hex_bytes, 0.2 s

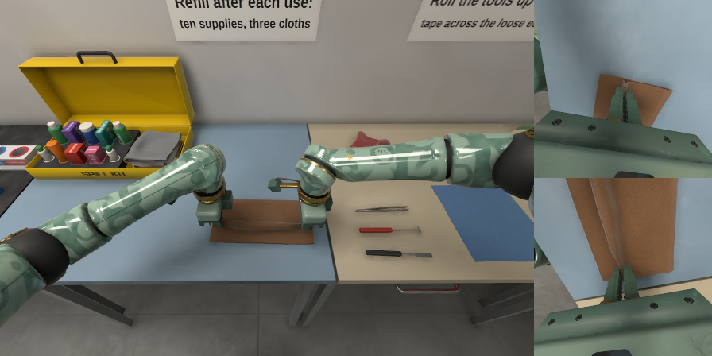R 99 534 312, 0 100 0, -1 0 100, 6. L -125 534 319, -1 100 1, 0 -1 100, 4. Base. Head 0 49. Camera 564, 0 75 66, 100 0 0

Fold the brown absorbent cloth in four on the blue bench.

8018008007FF7F27FFEEE800800800800800800FFF800800800800800
